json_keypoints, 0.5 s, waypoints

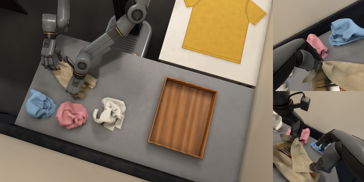R 559 -185 105, 45 24 -86, 89 1 46, 57, tips 17 10 123, 27 84 124, 6 84 124, -16 84 121. L 670 -65 63, 14 -24 -96, -99 -1 -14, 0, tips 16 -40 125, 24 -54 126, 6 -52 127, -13 -47 121. Base. Camera 783 347 1165, -19 -6 -98, -30 95 0
{"right": {"points": [505.6, -213.8, 208.3, 524.9, -185.2, 87.1, 593.5, -184.6, 122.8], "thumb": [17.1, 9.9, 123.4], "index": [26.9, 83.6, 124.4], "middle": [5.6, 83.7, 124.4], "ring": [-15.9, 83.9, 121.2]}, "left": {"points": [653.5, -35.9, 178.8, 660.2, -64.6, 62.1, 680.0, -64.5, 64.9], "thumb": [16.5, -40.4, 124.8], "index": [24.1, -54.3, 125.8], "middle": [5.6, -51.9, 126.6], "ring": [-12.6, -47.3, 120.7]}, "base": [0.0, 0.0, 0.000]}

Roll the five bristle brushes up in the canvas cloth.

{"right": {"points": [505.6, -213.5, 206.9, 525.7, -184.6, 85.8, 594.3, -184.1, 122.2], "thumb": [17.0, 9.7, 123.4], "index": [27.3, 83.8, 124.4], "ring": [-16.3, 84.1, 121.2]}, "left": {"points": [674.1, -31.3, 160.3, 680.9, -60.0, 43.6, 700.7, -59.8, 46.4], "thumb": [18.9, -61.0, 117.2], "index": [23.0, -41.7, 120.7], "middle": [5.6, -43.2, 122.2], "ring": [-12.6, -48.1, 120.9]}, "base": [0.2, 0.0, 0.000]}
